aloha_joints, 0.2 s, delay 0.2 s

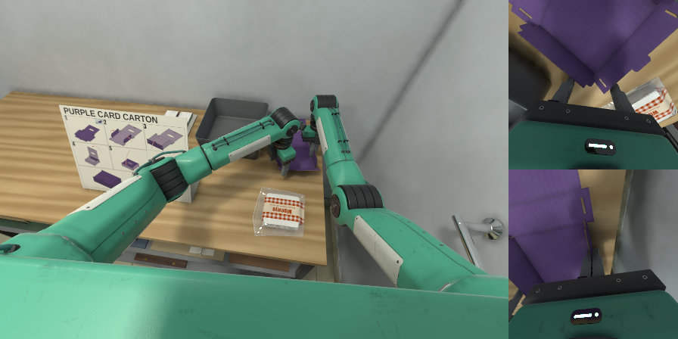R joints 48 -4 -5 47 1 -106 3, 710 -187 25, -20 -1 -98, 6 -100 0, 1. L joints 54 3 -66 69 49 -94 -1, 620 -46 52, 0 0 -100, -84 -54 0, 70. Torso joints 735. Base. Camera 128 6 697, 58 5 -81, 8 -100 0
[0.945, 0.056, -1.147, 1.209, 0.852, -1.646, -0.012, 0.64, 0.835, -0.065, -0.079, 0.812, 0.024, -1.847, 0.047, 0.00, 0.735, 0.000, 0.000, 0.000]

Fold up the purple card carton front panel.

[0.940, 0.008, -1.149, 1.098, 0.859, -1.610, -0.054, 0.64, 0.676, -0.055, -0.088, 1.077, 0.017, -1.749, 0.049, 0.00, 0.736, 0.000, 0.000, 0.000]
